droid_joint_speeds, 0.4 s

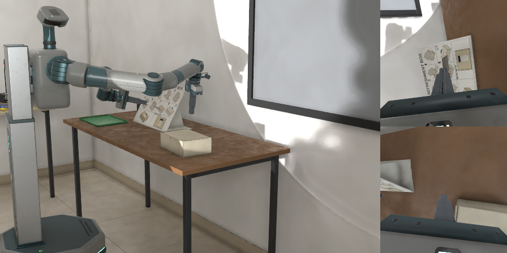R joints 79 28 -65 63 82 -96 33, 762 -211 162, 0 21 -98, 0 -98 -21, 0. L joints 77 29 -110 137 -7 -111 16, 603 114 176, 96 4 -27, -27 -1 -96, 0. Torso joints 662. Base. Camera -348 -2628 652, 41 89 -21, 91 -42 0

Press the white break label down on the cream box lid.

[0.00, 0.00, 0.00, 0.00, 0.00, 0.00, 0.00, 1.00, -0.05, -0.54, 0.14, -0.45, 0.15, -0.04, -0.05, 1.00, 0.000, 0.000, 0.000, 0.000]
